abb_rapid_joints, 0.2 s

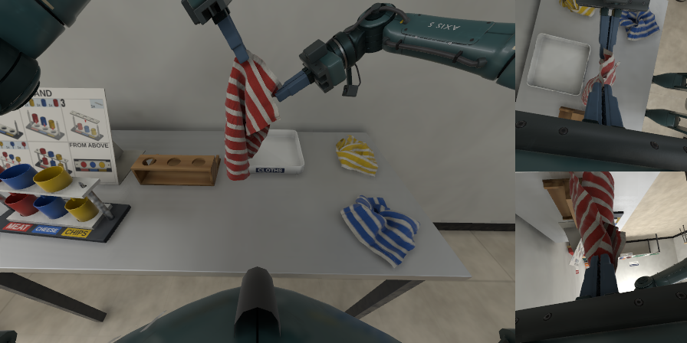R joints 110 32 -106 68 -19 69 102, 544 -52 310, -11 83 -55, -98 -18 -7, 2. L joints 109 17 -71 58 111 -96 140, 542 30 389, 5 -48 -88, -100 0 -5, 2. Torso joints 394. Base. Head 0 43. Camera 112 0 478, 73 0 -68, 0 -100 0
T_ROB_R: MoveAbsJ [110.1,32.1,-105.8,68.3,-19.4,69.1,102.3], vmax, fine, tool0;
T_ROB_R: g_MoveTo 1.8;
T_ROB_L: MoveAbsJ [108.7,16.7,-71.4,58.1,111.2,-96.3,140.0], vmax, fine, tool0;
T_ROB_L: g_MoveTo 2.2;
Set_torso [394.4];
Set_base [0.0,0.0,0.0];
Set_head [-0.1,43.0];

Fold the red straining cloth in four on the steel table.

T_ROB_R: MoveAbsJ [108.6,37.0,-102.9,74.2,-17.6,61.6,100.2], vmax, fine, tool0;
T_ROB_R: g_MoveTo 3.9;
T_ROB_L: MoveAbsJ [108.9,16.6,-71.3,57.9,111.3,-96.5,140.0], vmax, fine, tool0;
T_ROB_L: g_MoveTo 4.0;
